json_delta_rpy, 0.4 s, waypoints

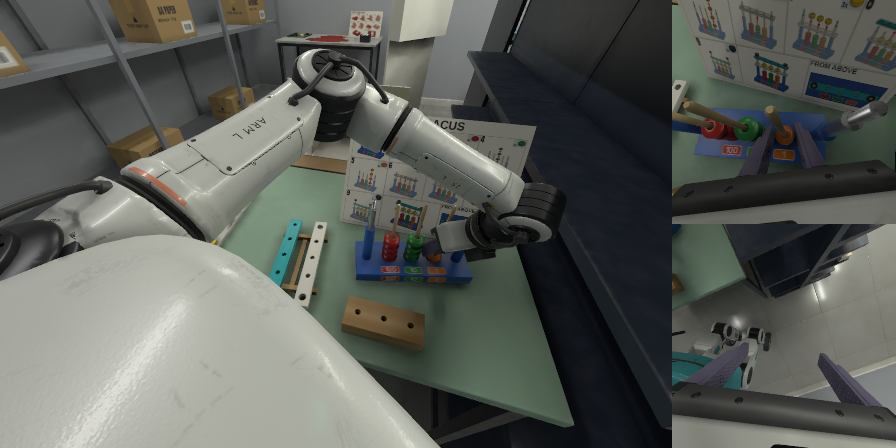R 251 -340 287, 0 0 -100, 0 -100 0, 128. L 546 161 59, 29 41 -87, 82 -57 0, 38. Base. Head 46 44. Camera 128 59 492, 50 52 -70, 72 -70 0

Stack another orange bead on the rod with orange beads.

{"right": {"position": {"x": -0.3, "y": -0.2, "z": 0.3}}, "left": {"position": {"x": -0.2, "y": -0.1, "z": 100.5}, "rotation": {"roll": 0.0, "pitch": 0.0, "yaw": 0.1}}, "base": {"forward": -0.2, "left": 0.0, "turn_left": 0.0}}
